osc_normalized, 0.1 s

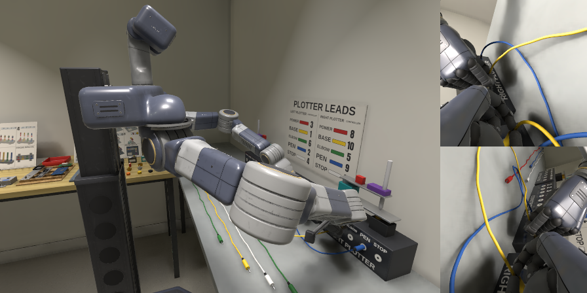R 545 -270 40, 56 3 -83, -1 100 4, 0, tips 19 38 104, 19 52 106, 6 44 63, -10 42 56, -22 42 51. L 545 -144 42, 53 9 -84, 2 99 12, 0, tips 20 -36 105, 20 -53 107, 7 -44 64, -10 -41 57, -21 -41 52. Base. Camera 40 -736 486, 29 92 -27, 95 -30 -1

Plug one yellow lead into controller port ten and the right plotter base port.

[0.000, 0.000, 0.000, 0.000, 0.000, 0.000, 1.00, 0.000, 0.000, 0.000, 0.000, 0.000, 0.000, 0.000, 0.000, 0.000, 0.000, 0.000, 0.000, 0.000, 0.000, 0.000, 0.000, 0.000, 0.000, 0.000, 0.000, 0.000, 1.00, 0.000, 0.000, 0.000, 0.000, 0.000, 0.000, 0.000, 0.000, 0.000, 0.000, 0.000, 0.000, 0.000, 0.000, 0.000, 0.000, 0.000, 0.000]
